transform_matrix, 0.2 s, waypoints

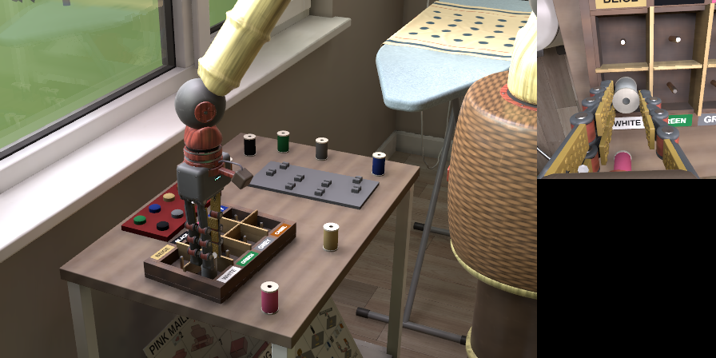R 526 433 810, 0 -1 -100, -10 -99 1, 27. Camera -85 1468 1541, 39 -81 -44, -90 -43 -1
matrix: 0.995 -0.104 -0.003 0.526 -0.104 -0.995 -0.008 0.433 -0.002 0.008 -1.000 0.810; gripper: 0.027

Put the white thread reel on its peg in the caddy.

matrix: 0.995 -0.095 -0.004 0.527 -0.095 -0.995 -0.009 0.432 -0.003 0.009 -1.000 0.810; gripper: 0.044
